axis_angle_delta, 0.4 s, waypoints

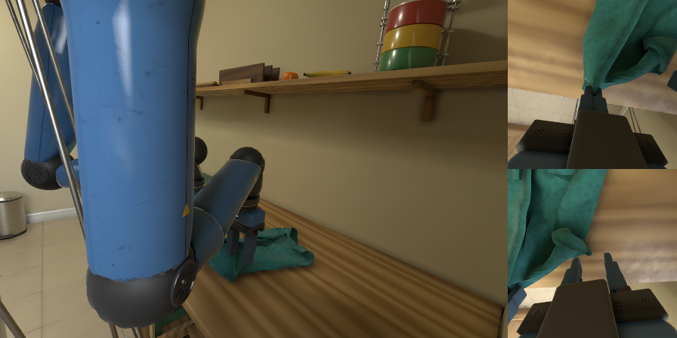R 338 -53 77, 0 0 -100, 12 -99 0, 42. L 283 101 83, 0 0 -100, 1 -100 0, 5. Base. Camera 6 -446 397, 65 73 -21, 75 -65 8

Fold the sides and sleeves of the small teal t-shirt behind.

right position: -0.6 0.5 -3.5; rotation: -0.02 0.01 -1.00 6.7
left position: 0.1 0.0 0.0; rotation: 0.24 0.06 -0.97 0.1; gripper: 0.3
base: 0.0 0.0 0.0
